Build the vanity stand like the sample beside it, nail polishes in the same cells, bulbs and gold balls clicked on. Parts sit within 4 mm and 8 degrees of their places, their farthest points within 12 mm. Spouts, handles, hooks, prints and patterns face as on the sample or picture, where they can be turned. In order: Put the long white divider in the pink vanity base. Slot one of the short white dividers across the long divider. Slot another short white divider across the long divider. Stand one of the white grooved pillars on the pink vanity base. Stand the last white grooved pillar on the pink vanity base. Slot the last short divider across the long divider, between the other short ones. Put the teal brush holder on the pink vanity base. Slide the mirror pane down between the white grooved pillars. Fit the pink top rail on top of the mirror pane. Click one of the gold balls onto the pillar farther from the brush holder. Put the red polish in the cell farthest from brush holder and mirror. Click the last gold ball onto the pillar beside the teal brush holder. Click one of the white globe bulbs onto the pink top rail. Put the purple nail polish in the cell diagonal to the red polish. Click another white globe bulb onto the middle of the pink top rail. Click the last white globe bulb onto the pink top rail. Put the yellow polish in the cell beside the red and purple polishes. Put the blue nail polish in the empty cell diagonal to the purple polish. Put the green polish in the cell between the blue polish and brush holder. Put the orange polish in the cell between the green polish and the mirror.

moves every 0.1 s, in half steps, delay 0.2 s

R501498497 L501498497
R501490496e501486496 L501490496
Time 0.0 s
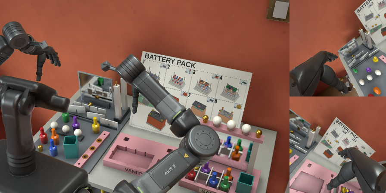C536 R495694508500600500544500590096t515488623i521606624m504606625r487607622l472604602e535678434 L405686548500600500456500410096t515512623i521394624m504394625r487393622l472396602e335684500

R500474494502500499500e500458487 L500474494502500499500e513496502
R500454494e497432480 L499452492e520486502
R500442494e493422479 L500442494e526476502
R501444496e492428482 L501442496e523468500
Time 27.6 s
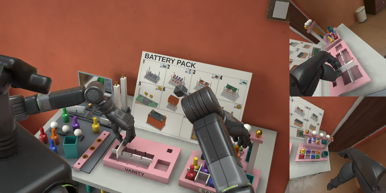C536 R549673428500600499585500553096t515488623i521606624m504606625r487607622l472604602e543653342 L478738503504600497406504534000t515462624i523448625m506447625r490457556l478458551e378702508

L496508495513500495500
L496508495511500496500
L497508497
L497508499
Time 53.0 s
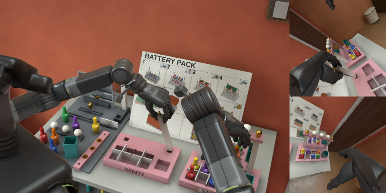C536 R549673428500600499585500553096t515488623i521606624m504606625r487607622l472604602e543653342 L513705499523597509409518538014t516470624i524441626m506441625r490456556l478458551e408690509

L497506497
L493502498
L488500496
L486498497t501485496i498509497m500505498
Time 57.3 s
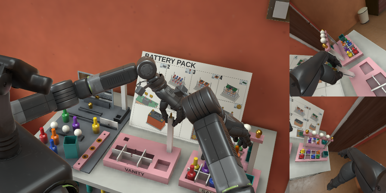C536 R550673428500600499585501553096t515488623i521606624m504606625r487607622l472604602e543653342 L522713503500600500408500538013t515470624i524442625m505442624r490456556l478458551e427683502

Lt500501500i500498500m500497500
Lt500504500i500493500m500494500r500501501l500501501
Lt501507500i501490500m501491500r500501502
Lt501505500r500502506l501502505
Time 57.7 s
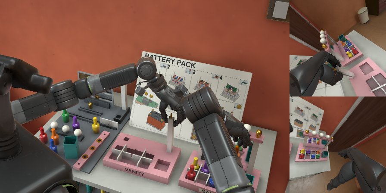C536 R549673428500600500585500553096t515488623i521606624m504606625r487607622l472604602e543652342 L522713502500600500408500539018t514472624i522439625m504439624r490456556l478458551e426683502

Lm502495500r500501504l501501503
L498496501m501498501r500502506l501501506
L498480501t500500501r500501505e501484504
L498460501500498500500i501499500m501498500l500501504
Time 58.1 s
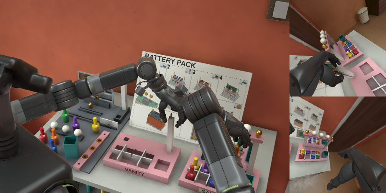C536 R549673428500600500585500553096t515488623i521606624m504606625r487607622l472604602e543652342 L522712502500600500408500539033t515478624i523429625m505430624r490459560l478460555e426683502

L493442505502492499500
L488436509504484499500m500499500r500500501
L482446519506474498500
L477462530506466498500
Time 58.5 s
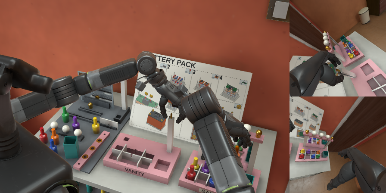C536 R549673428500600499585500553096t515488623i521606624m504606625r487607622l472604602e543653342 L522706502500600501407500537035t515478625i524428625m506428625r490460565l478461559e427679503

L469480539506462498500t500501500
L465488545508462497500
L460492553508462499500
L457496556507462502500
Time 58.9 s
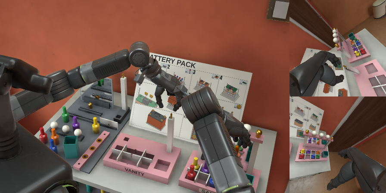C536 R549673428500600500585500553096t515488623i521606624m504606625r487607622l472604602e543653342 L518698508501600505401500516035t515478625i524428625m506428625r490460566l478461560e421676507

L453498564507462502500
L450498567509462501500e457492518
L447500572509462501500
L446498573507462502500
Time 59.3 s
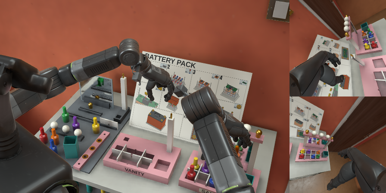C536 R549673428500600499585500553096t515488623i521606624m504606625r487607622l472604602e543653342 L511697518499600509400500492036t515479625i524428625m506428625r490460566l478461560e413676511

L446500575507462502500
L446498575508464504500
L446498575508462504500
L446496573506462504500
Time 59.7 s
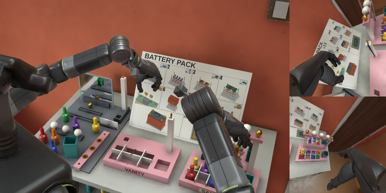C536 R549673428500600500585500553096t515488623i521606624m504606625r487607622l472604602e543652342 L501697532495599514406500466036t515479625i524428625m506428625r490460566l478461560e405675514

L449496570506462504500
L451496569506462504500
L455496563506462506500e497484503
L458498560506462506500e501482502
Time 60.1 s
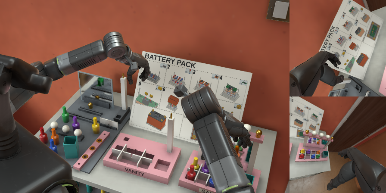C536 R549673428500600499585500553096t515488623i521606624m504606625r487607622l472604602e543652342 L489697550488598516420500440036t515479625i524428625m506428625r490460566l478461560e401673515

L464500553506462506500
L468502546506462506500
L473508537505464507500
L477514532505464507500
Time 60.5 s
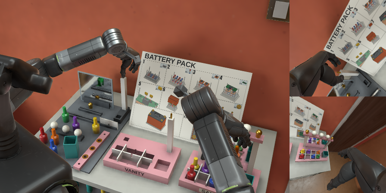C536 R549673428500600499585500553096t515488623i521606624m504606625r487607622l472604602e543653342 L480697562480597516439500421036t515479625i524428625m506428625r490460566l478461560e401670516

L486526520504474505500
L491530510501484504500
L495522504
L496508501500498500500
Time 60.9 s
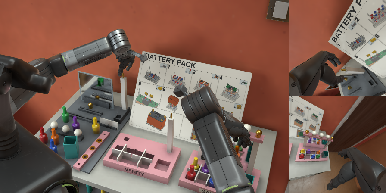C536 R549673428500600499585500553096t515488623i521606624m504606625r487607622l472604602e543653342 L476700569472595513459500409036t515479625i524428625m506428625r490460566l478461560e406670515

L497500499
hold
hold
hold
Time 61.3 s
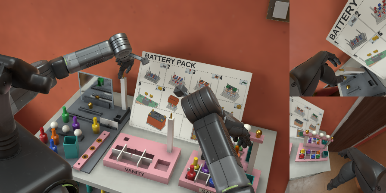C536 R549673428500600499585500553096t515488623i521606624m504606625r487607622l472604602e543653342 L475703569471595512462500407036t515479625i524428625m506428625r490460566l478461560e406671514

hold
hold
L499498498
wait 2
L497498499
hold
L497508499
L496526499
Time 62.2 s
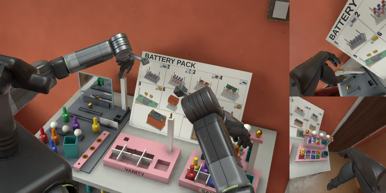C536 R549673428500600499585500553096t515488623i521606624m504606625r487607622l472604602e543653342 L475703569471595512462500407036t515479625i524428625m506428625r490460566l478461560e406671514

L496540499
L497544499
L499534498
L499516498
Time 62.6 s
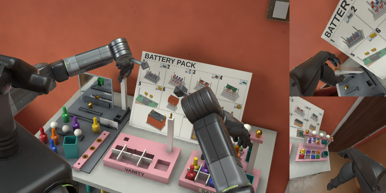C536 R549673428500600499585500553096t515488623i521606624m504606625r487607622l472604602e543653342 L475709569471595512462500407036t515479625i524428625m506428625r490460566l478461560e406674514

L497502499
hold
Lt500494500i500504500m500505500
hold
Lt500494500i500504500m500505500
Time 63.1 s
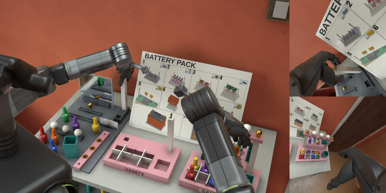C536 R549673428500600499585500553096t515488623i521606624m504606625r487607622l472604602e543653342 L475713569471595512462500407036t515479625i524428625m506428625r490460566l478461560e405676514

Lt500494500i500505500m500505500
Lt500495500m500505500
Lt500495500i500505500m500505500
Lt500495500i500505500m500505500
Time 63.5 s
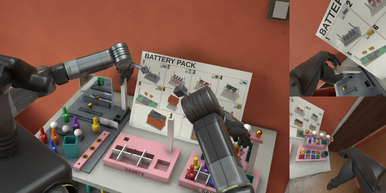C536 R549673428500600499585500553096t515488623i521606624m504606625r487607622l472604602e543653342 L475713569471595512462500407023t515472625i524433625m506434625r490460566l478461560e405676514

Lt500499500i500505500m501500500
Lt500495498i499501499m500502499
Lt501489497i499502499m500504498r500500498l501499498
Lt502483495i499505498m499507497r500500497
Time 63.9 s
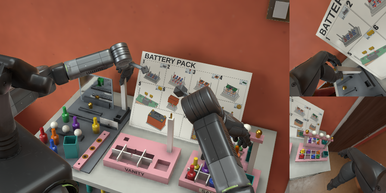C536 R549673428500600499585500553096t515488623i521606624m504606625r487607622l472604602e543653342 L475712569471595512462500407016t515469625i524438626m506438626r490460566l478461560e405676514

Li499507498l501499497
L497488499i499508498m500508497r500500497
L498472501r500500497l500500498
L498452501l500500498
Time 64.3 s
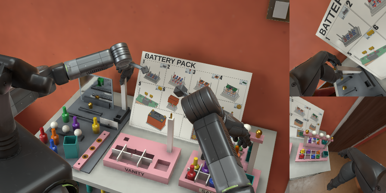C536 R549673428500600499585500553096t515488623i521606624m504606625r487607622l472604602e543653342 L475713569471595512462500407014t515467625i524437625m506438625r490460563l479460557e405676514

L499442498t501485495r500500497l500500498
L498446494500508500500e498472505
L497460491501522502500r500499497l500499498e479480508
L494472489501534502500
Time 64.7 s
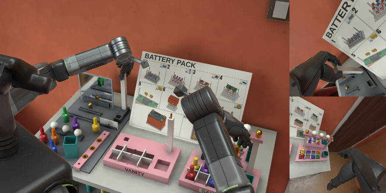C536 R549673428500600499585500553096t515488623i521606624m504606625r487607622l472604602e543653342 L475707569471595512462500407014t515467625i524438625m507438625r490460561l479460555e406673514

L495482487499540503500
L496488484499542503500r499499498l500499498
L496490482499540503500
L495492481499540503500
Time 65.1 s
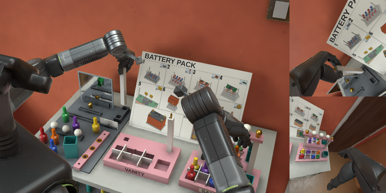C536 R549673428500600499585500553096t515488623i521606624m504606625r487607622l472604602e543652342 L475699567473595518444499417014t515467625i524438626m507438626r491459558l479459553e401670516

L494492479499540503500
L496492476501540502500
L496494476501540502500
L495498474501540504500
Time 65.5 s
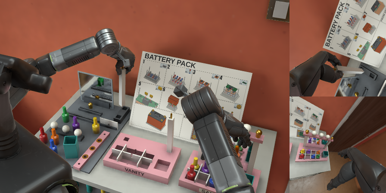C536 R549673428500600499585500553096t515488623i521606624m504606625r487607622l472604602e543652342 L475698564477594524423497436014t515467625i524438626m507438626r490458556l478458551e394672517

L492498473499540504500
L494496470501540502500
L494496470501540502500
L493498469501540502500e473498501
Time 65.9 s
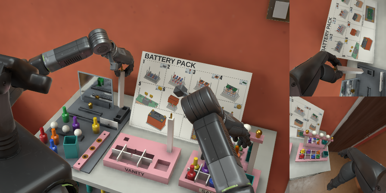C536 R549673428500600499585500553096t515488623i521606624m504606625r487607622l472604602e543652342 L474698559482593531408496460014t515467625i524438626m507438626r490458556l478458551e388673518

L495498468501540502500
L494498466501540502500
L494500466501540502500
L492498467503538501500
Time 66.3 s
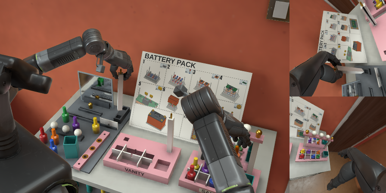C536 R549673428500600499585500553096t515488623i521606624m504606625r487607622l472604602e543652342 L474697553490593536401495487014t515467625i524438626m507438626r490458556l478458551e382673518

L492498467503540501500
L493498464501540504500
L493498464501540504500
L493498464503540501500
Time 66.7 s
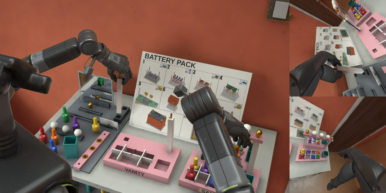C536 R549673428500600499585500553096t515488623i521606624m504606625r487607622l472604602e543652342 L473698548498592539401494511014t515467625i524438626m507438626r490458556l478458551e378674518

L491498465502540499500
L491498465503540501500
L492498467503540501500
L494498466503540501500
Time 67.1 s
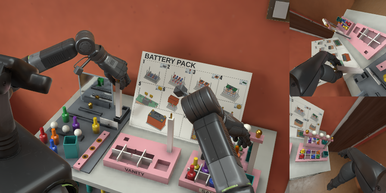C536 R549673428500600499585500553096t515488623i521606624m504606625r487607622l472604602e543652342 L472698540510592539410492542014t515467625i524438626m507438626r490458556l478458551e376675517

L494496466503540501500
L494496466502540499500
L493498469502540499500e500498500
L493498469504540499500
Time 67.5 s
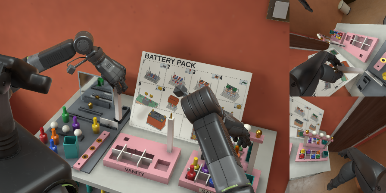C536 R549673428500600499585500553096t515488623i521606624m504606625r487607622l472604602e543652342 L471698533520591537425490565014t515467625i524438626m507438626r490458556l478458551e376676517

L492496471504540501500
L494498470502540499500
L494498472502540499500
L495500474502540499500
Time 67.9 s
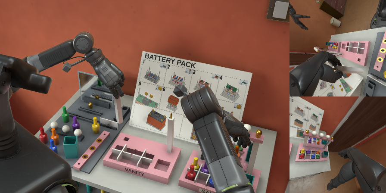C536 R549673428500600499585500553096t515488623i521606624m504606625r487607622l472604602e543652342 L471698527530590532446488583014t515467625i524438626m507438626r490458556l478458551e376676517

L494498477504538499500
L494500477504540499500
L494500479502540499500
L495502481502540499500
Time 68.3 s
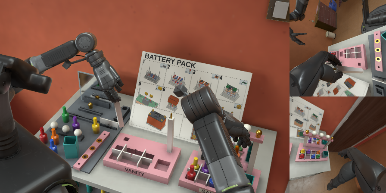C536 R549673428500600499585500553096t515488623i521606624m504606625r487607622l472604602e543652342 L470698521539589524471487595014t515467625i524438626m507438626r490458556l478458551e378677517

L496504482501540497500
L496506484503540497500
L495506485504540499500
L496508489502540499500t502486496r500499500e522496501
